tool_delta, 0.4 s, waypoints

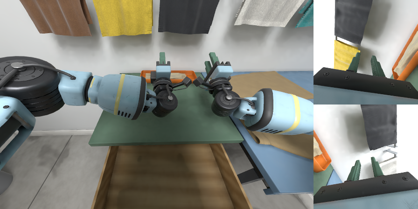R 222 177 441, 0 -31 95, 3 -95 -31, 32. L 22 175 437, 0 -31 95, 1 95 31, 33. Base. Head 0 45. Camera 1154, 0 71 71, 100 0 0

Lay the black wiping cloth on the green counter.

R499516634469501500500 L499479633530500500500 E500499
